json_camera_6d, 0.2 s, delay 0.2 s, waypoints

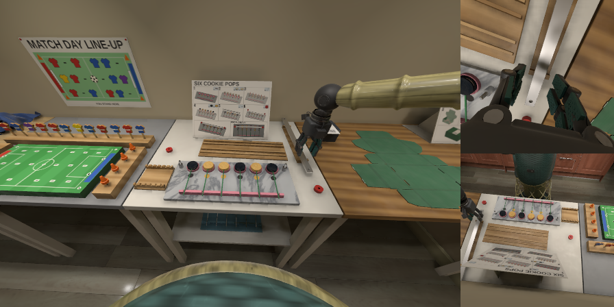R 331 -16 672, -1 75 66, 100 2 -1, 52. Camera 502, 0 -76 -65
{"arm": {"position": [0.331, -0.016, 0.672], "rotation": [0.026, -0.660, 0.751, 1.000, 0.023, -0.014], "gripper": 0.052}}

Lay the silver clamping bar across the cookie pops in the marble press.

{"arm": {"position": [0.337, -0.079, 0.744], "rotation": [0.025, -0.659, 0.752, 1.000, 0.022, -0.014], "gripper": 0.052}}
